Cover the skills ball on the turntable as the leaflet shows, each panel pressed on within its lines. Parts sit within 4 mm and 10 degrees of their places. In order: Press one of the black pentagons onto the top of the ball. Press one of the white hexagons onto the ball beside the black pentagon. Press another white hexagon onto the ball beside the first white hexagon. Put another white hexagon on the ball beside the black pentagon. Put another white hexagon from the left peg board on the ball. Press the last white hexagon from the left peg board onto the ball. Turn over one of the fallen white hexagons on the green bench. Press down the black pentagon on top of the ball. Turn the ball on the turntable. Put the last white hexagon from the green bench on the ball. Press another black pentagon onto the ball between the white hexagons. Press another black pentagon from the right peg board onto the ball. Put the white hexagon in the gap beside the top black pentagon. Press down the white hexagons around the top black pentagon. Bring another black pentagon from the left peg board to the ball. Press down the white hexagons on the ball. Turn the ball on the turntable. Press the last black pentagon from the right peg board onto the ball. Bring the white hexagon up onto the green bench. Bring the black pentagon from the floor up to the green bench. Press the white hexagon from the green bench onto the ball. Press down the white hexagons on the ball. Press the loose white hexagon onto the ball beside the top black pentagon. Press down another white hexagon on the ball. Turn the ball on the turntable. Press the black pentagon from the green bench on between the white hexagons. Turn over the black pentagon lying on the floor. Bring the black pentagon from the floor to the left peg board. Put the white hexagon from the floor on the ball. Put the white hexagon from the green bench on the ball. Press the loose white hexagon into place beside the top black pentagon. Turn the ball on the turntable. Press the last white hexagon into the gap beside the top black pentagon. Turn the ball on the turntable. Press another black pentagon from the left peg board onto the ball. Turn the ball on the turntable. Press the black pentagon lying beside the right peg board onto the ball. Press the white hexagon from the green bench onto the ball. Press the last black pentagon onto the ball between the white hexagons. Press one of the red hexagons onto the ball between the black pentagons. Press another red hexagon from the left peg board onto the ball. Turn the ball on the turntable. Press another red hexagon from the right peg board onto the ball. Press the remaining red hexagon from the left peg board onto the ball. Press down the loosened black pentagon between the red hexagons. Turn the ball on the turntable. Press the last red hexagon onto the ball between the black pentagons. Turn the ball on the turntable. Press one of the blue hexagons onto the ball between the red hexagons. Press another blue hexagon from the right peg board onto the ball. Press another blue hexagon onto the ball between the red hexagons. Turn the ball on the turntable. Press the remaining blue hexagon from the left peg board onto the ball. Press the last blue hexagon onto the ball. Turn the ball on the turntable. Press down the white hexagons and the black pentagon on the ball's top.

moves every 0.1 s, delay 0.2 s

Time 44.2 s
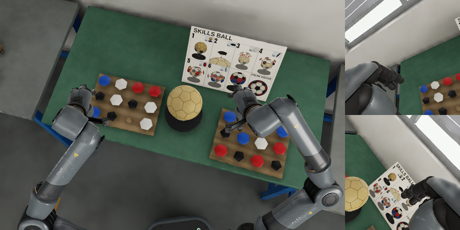C571 R557773345500600499487501599096t517487622i529606624m506607625r482607621e620775281 L438764343501600499512499401096t517513622i529394623m506393625r482393621e403772257

hold
R500497500 L500497500
R500490500e500491500 L500490500e500491500
R500482500e500482500 L500482500e500482500
R500476499e499478500 L500476499e501478500
R500476499e498479501 L500476499e502479501
R500479500e499481501 L500479499e501481501
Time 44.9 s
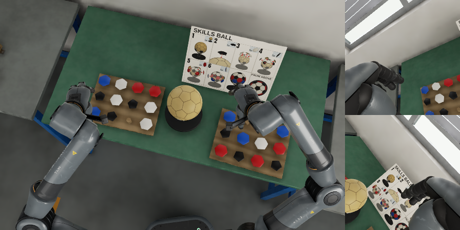C571 R557767345500600499488501599096t517487622i529606624m506607625r482607621e620771281 L438758343501600499512499401096t517513622i529394623m506393625r482393621e403767257

R500482500e500482500 L500482500e500482501
R500483500e501482500 L500483501e499482500
R500486500e503482498 L500486500e497482498
Le497489497
hold
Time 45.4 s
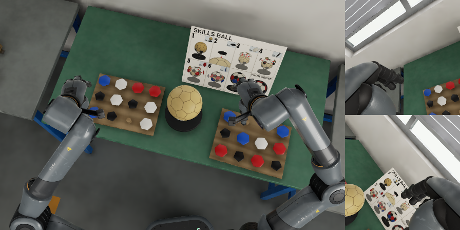C571 R557756345500600499487501599096t517487622i529606624m506607625r482607621e620760281 L438747343501600499512499401096t517513622i529394623m506393625r482393621e403757258

hold
hold
hold
B500500498
B502500488
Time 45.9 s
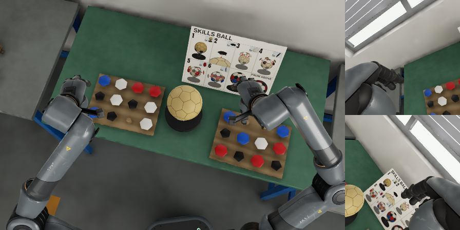C571 R557755345500600499488501599096t517487622i529606623m506607625r482607621e620757281 L438747343501600499512499401096t517513622i529394623m506393625r482393621e403754257

B506500471
R502500501 L502500502 B510500453
L505501504 B511499442
R504502502 B512499439
B511499445
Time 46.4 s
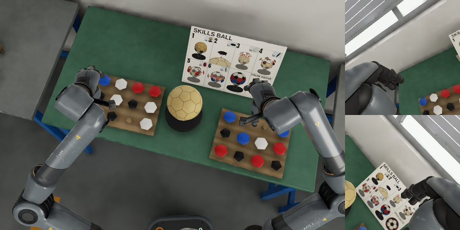C571 R569755343501600499497501600096t517487622i529606623m506607625r482607621e625757275 L451746353501600500502500400096t517513622i529394623m506393625r482393621e406754268

B509500458
B505500475
R496498499 L495499498
hold
hold
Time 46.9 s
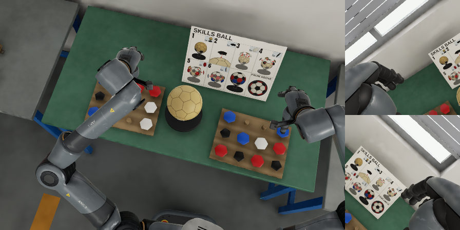C571 R590755338500600499514501599096t517487622i529606623m506607625r482607621e634757259 L475746366500600499486499401096t517513622i529394623m506393625r482393621e418754292

hold
hold
hold
hold
hold
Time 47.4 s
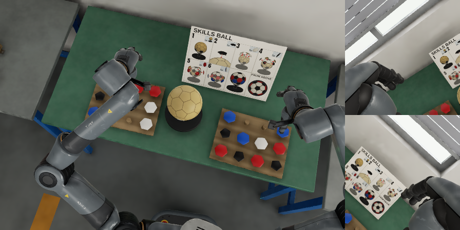C571 R589755338500600499513501599096t517487622i529606623m506607625r482607621e634757260 L474746366500600499487499401096t517513622i529394623m506393625r482393621e417754292

hold
Lm500513500r500505501
Lm500539491r502527499
Li500501500m500557469r505559479
Lm500547455r504559453
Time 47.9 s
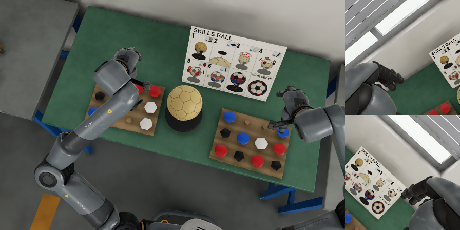C571 R589755338500600499513501599096t517487622i529606623m506607625r482607621e634757260 L474746366500600499487499401096t517513622i529394623m506401625r482396622e417754292

Lm500524460r502536449
hold
Lr500501488
Lr500500496
hold
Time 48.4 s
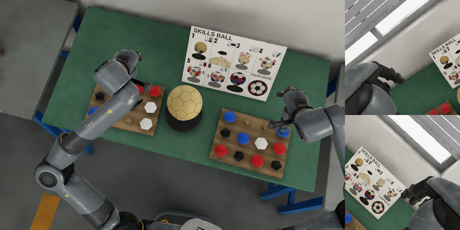C571 R589755338500600499513501599096t517487622i529606623m506607625r482607621e634757259 L474746366500600499486499401071t517513622i529395624m506456576r487460569e417754292

Rm500487500r500495501
Rm500461491r502473499
Ri500499500m500443469r505441478
Rm500453455r504441453
Rm500476460r502464448
hold
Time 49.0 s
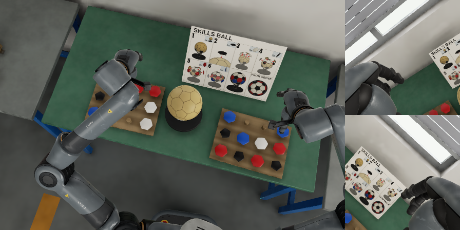C571 R589755338500600499513501599083t517487622i529606624m506568615r485576619e634757259 L474746366500600499486499401071t517513622i529395624m506456575r487460567e417754292

Rr500499490
Rr500500497
hold
R498501500500500502500
R493503501500500505500
R487506502499501508500
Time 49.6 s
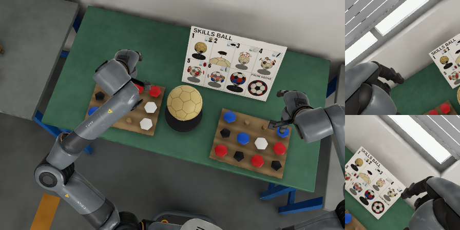C571 R589755338500600499513501599071t517487622i529605624m506544575r487540567e634757259 L474746366500600499486499401071t517513622i529395624m506456575r487460567e417754292

R481508502498501512500
R476510502498502517500
R471510502496503521500
R467509500494504526500
R463508499491506530500e504509500
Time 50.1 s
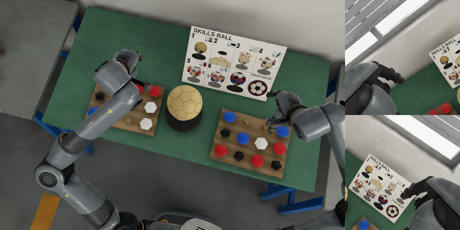C571 R580759339481598497515506599071t517487622i529605624m506544575r487540567e635760261 L474746366500600499486499401071t517513622i529395624m506456575r487460567e417754292

R462505498488508533500
R461500497484510537500
R463496497479512541500
R467491498473514543500
R474487502468516545500
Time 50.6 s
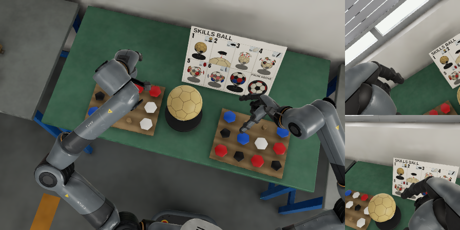C571 R558761338430570487517534592071t517487622i529605624m506544575r487540567e637765262 L474746366500600499486499401071t517513622i529395624m506456575r487460567e417754292

R482484507462518546500
R491484514456518547500
R501486521450519548500
R511492529445519548500
R520503535442518548500
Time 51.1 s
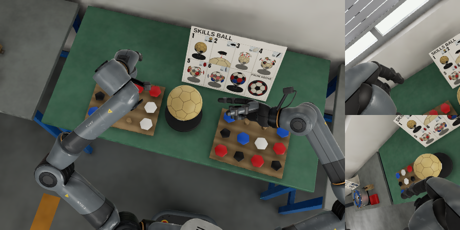C571 R544751341401486499487587548071t517487622i529605624m506544575r487540567e639775262 L474746366500600499486499401071t517513622i529395624m506456575r487460567e417754292

R528516539439517548500
R533529540436515547500
R535543539435514547500
R534557535435515546500
R532568527436515546500
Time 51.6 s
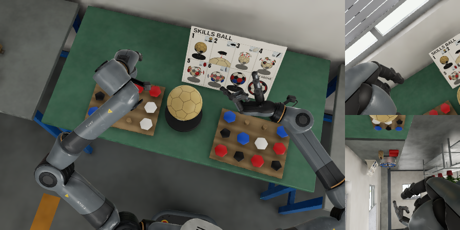C571 R557754362448455573418550473071t517487622i529605624m506544575r487540567e642786259 L474746366500600499486499401071t517513622i529395624m506456575r487460567e417754292

R530576518438515545500
R527582508440516543500
R523584499442517540500
R521583491444519537500
R521581483447521533500
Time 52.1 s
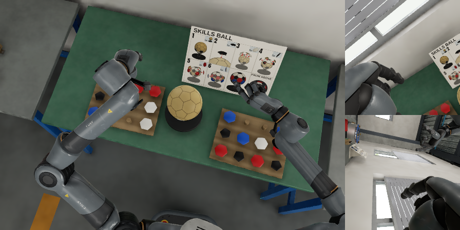C571 R575795376480538590417445505071t517487622i529605624m506544575r487540567e644795253 L474746366500600499486499401071t517513622i529395624m506456575r487460567e417754292

R522576476451522528500
R522567473457521521500
R521556473464519514500e502502487
R519545474470516509500e501504490
R517535476475514507500e501499492
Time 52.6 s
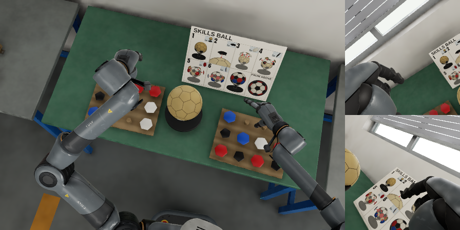C571 R586839364465587535472455585071t517487622i529605624m506544575r487540567e646799245 L474746366500600499486499401071t517513622i529395624m506456575r487460567e417754292

R514527479480511504500e501498493
R510520483485508503500e501499494
R507513488490506502500e500501497
R504507493494503500500
hold
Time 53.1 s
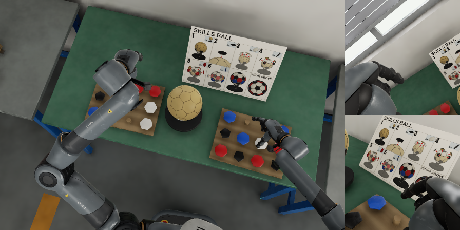C571 R594858350458591504499495600071t517487622i529605624m506544575r487540567e646799241 L474746366500600499486499401071t517513622i529395624m506456575r487460567e417754292

R500501499500500500500
hold
hold
R499500501t500503501i499492502 L498504501t500497501i499508502
R498500502t500508502i499487502 L494509503500499499500t500492502i499513502
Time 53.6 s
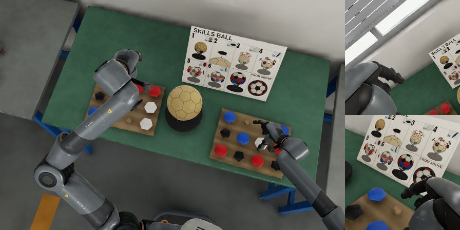C571 R595860348457591501501500600071t517487622i529605624m506544575r487540567e646799240 L474746366500600499486499401071t517513622i529395624m506456575r487460567e417754292

R496501503499499500500t500512502i499485501 L489517505500498497500t500488502i499515501
R494501504499498499500t500510501i499489500 L485525507499498495500t500490501i499511500
R492502504499497499500t500511500i499490500 L481533510499497495500t500489500i499510500
R491502505499497500500t500510500i499489500 L478538512499497495500t500490500i499511500
R491503506499497500500t500510500i499489500 L475544513500497495500t500490500i499511500
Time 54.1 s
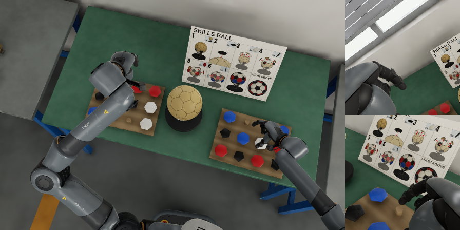C571 R594860349458591499500501600052t517498624i527589625m506544575r487540567e646801242 L470754368505600499489499401052t517502624i527411625m506456575r487460567e413757289

R490504506t500510500i499489500 L473549514500497495500t500490500i499509500
R489504506500498500500t500509500i500495500 L473551514499497495500t500491500
R489504506499497499500t500508500i500494500 L474551514499497495500t500492500
R489505506t500508500i500496500 L475551515500497496500t500500499i500505499
R490505506499498500500t500504500i500498500 L475551515500497496500t501489498i499515496m500500497r500500498
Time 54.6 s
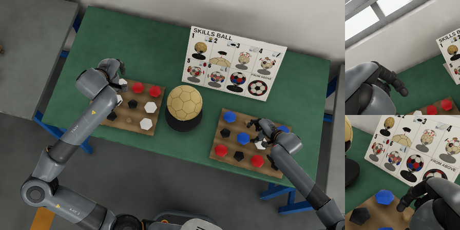C571 R588862352458591496495502600030t517513624i526574625m506544575r487540567e644806247 L457778376514599498495499400030t517487624i526425625m506456575r487460567e404765280

R489505506t500507499i499489498m500500499r500500499 L476552514500497496500t500498500i500499500m500501500r500501500
R489505506500498500500t500501500i500499500m500499500r500500499 L477552514500498496500m500500501r500500501
R490505505500498499500t500504499i500496499 L477552514500498496500r500500501
R490506505499498499500t499501500i500504501m500500501r500500501 L478553514500497496500
R489506505499498500500r500500501 L480553513500497496500e501507507
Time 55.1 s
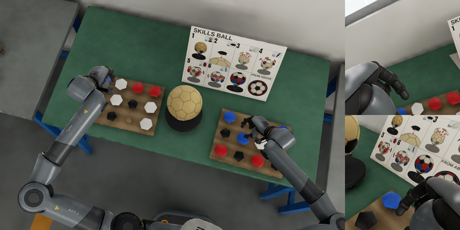C571 R582865356459591493491504599016t517522624i525565624m506544575r487540566e642811253 L444807384522597498499498400021t517481624i526429625m506457574r487460567e400770275

R489506505500498500500 L482554513500497495500e502509510
R490507504500498500500 L483553514500497495500
R491507503499498500500 L484556513499497496500
R490508503499498500500 L487556512500497496500
R490508503499498500500 L491556512500497495500
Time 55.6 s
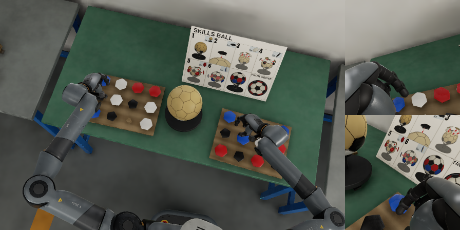C571 R577869358460591490487505599017t516523624i525569625m506544575r487540567e639816258 L433836392531595498504497400024t517482624i526426625m506456575r487460567e400777280

R491507501 L496552510500496495500
R493507500500499500500 L500545508500497496500
R495506500 L504536505500498497500
R497505500500499500500 L507528503500498498500
R497503499 L507519502
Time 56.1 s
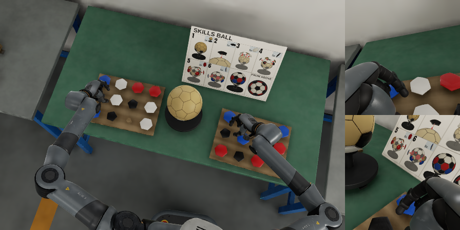C571 R572873359460591487484507598017t516523624i525569625m506544576r487540567e637819261 L429865398540592499510495401024t517482624i526426625m506456575r487460567e404789289

R498502499 L506511501e503502505
L504505500
L501501500500500499500
R500500500
hold
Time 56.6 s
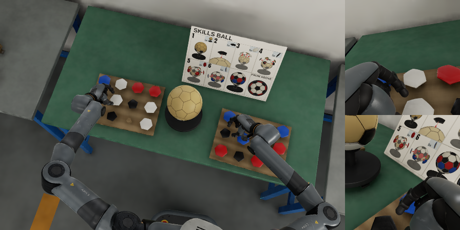C571 R570875359461591487483507598017t516523624i525569625m506544576r487540567e636820262 L432875399541591499511494401024t517482624i526426625m506456575r487460567e406793293

R499500500 L501500499
R496502499 L505501499500499500500
R492504498 L509502499
R491504498 L511502499501499500500
R491504499 L509503499
